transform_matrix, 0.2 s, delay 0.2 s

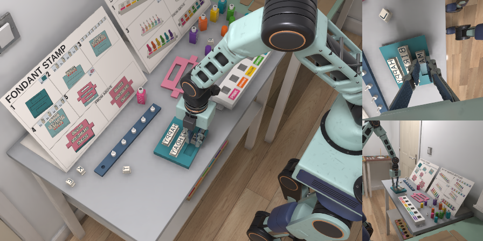R 403 158 45, 0 1 -100, -99 -13 0, 18. Base. Camera 75 722 1156, 30 -45 -84, -83 -55 0
matrix: 0.134 -0.991 0.001 0.403 -0.991 -0.134 0.009 0.158 -0.009 -0.003 -1.000 0.045; gripper: 0.018
base: 0.000 0.000 0.000

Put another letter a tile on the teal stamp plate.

matrix: 0.133 -0.991 0.003 0.403 -0.991 -0.133 0.010 0.158 -0.010 -0.004 -1.000 0.042; gripper: 0.033
